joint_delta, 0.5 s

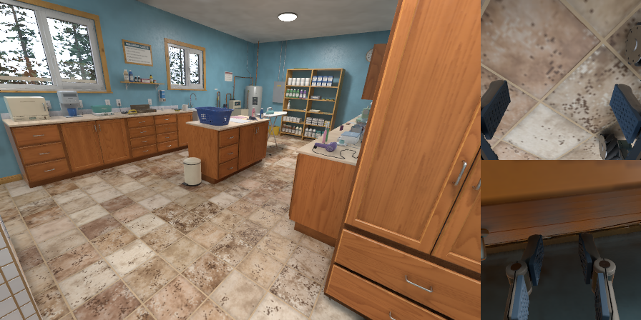R joints 33 55 -11 89 -33 52 15, 581 -322 1050, 51 84 18, -7 -16 98, 36. L joints 11 30 -41 42 49 -35 0, 254 410 305, -1 0 -100, -1 -100 0, 96. Torso joints 274. Base. Camera -1994 794 1384, 6 94 -34, 100 -5 4

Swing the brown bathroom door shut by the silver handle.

R468519491581506436553500 L500500500500501500499500 B500500500
